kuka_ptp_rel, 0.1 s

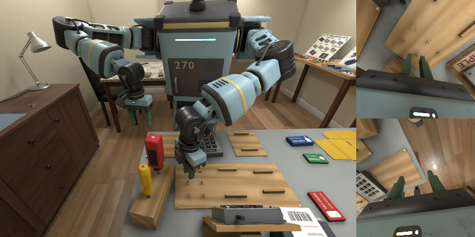R joints 123 46 -123 127 87 -66 -98, 368 -201 134, 0 1 -100, -7 -100 -1, 60. L joints 105 5 -116 68 99 -65 10, 532 23 56, 0 0 -100, 78 63 0, 21. Torso joints 476. Base. Camera 901 62 510, -83 -16 -53, -17 98 -3

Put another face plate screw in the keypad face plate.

L: PTP_REL {A1 -0.77, A2 -0.38, A3 -0.08, A4 -0.98, A5 -0.33, A6 0.30, A7 -0.10}
